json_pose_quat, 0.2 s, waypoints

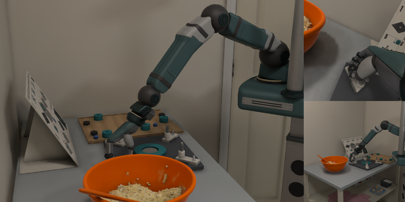R 369 617 44, -24 20 -95, 80 59 -8, 21, tips 12 28 124, 24 63 125, 5 65 124. Base. Camera -313 1591 606, 48 -83 -28, -86 -50 0
{"arm": {"position": [0.369, 0.617, 0.044], "rotation": [0.157, -0.452, -0.877, -0.034], "gripper": 0.021, "thumb": [0.012, 0.028, 0.124], "index": [0.024, 0.063, 0.125], "middle": [0.005, 0.065, 0.124]}, "base": [0.000, 0.000, 0.000]}

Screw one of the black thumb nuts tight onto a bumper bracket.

{"arm": {"position": [0.370, 0.617, 0.043], "rotation": [0.160, -0.456, -0.875, -0.032], "gripper": 0.031, "thumb": [0.012, 0.024, 0.124], "index": [0.024, 0.068, 0.125], "middle": [0.005, 0.070, 0.124]}}
